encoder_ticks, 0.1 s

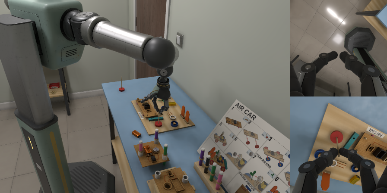R joints 98 97 -120 124 -70 -9 29, 302 -449 112, 0 7 -100, 7 99 7, 0, tips 0 -10 145, 23 102 130, 0 8 147, -23 102 130. L joints 2 133 3 126 -65 36 -136, 375 412 397, 0 0 -100, 0 -100 0, 3, tips 0 11 145, 23 -101 131, 0 -9 146, -23 -101 131. Torso joints 837. Base. Camera -479 -930 743, 69 51 -52, 60 -80 2
3161,3148,682,3454,1255,1940,2376,0,0,-10,145,23,102,130,0,8,147,-23,102,130,2071,3556,2083,3479,1303,2461,505,3,0,11,145,23,-101,131,0,-9,146,-23,-101,131,837,0,0,2048

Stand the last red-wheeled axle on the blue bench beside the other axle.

3161,3148,682,3455,1254,1940,2378,0,0,-3,142,23,96,134,0,-4,141,-23,97,134,2071,3556,2083,3479,1303,2461,505,3,0,11,145,23,-103,129,0,-10,147,-23,-103,129,837,0,0,2048
